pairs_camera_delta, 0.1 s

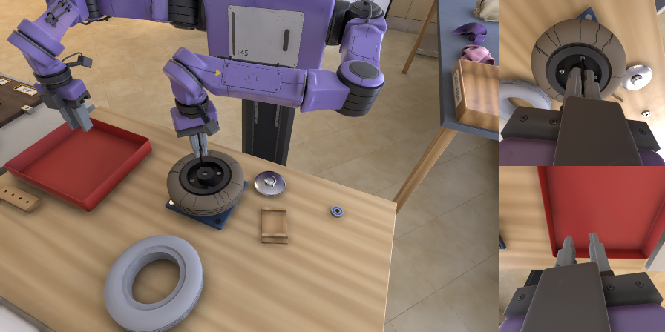R -437 -109 726, -2 68 73, -98 -17 13, 25. L -124 -41 698, -2 67 74, 93 -27 26, 8. Base. Camera 637, 2 -68 -73

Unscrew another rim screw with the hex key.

R: position x=+0 y=+0 z=-1 | L: position x=-3 y=+0 z=+0 rotation rx=-1.0 ry=+27.6 rz=+30.3 grip=-8 | base forward=+0 left=+0 turn_left=+0.0
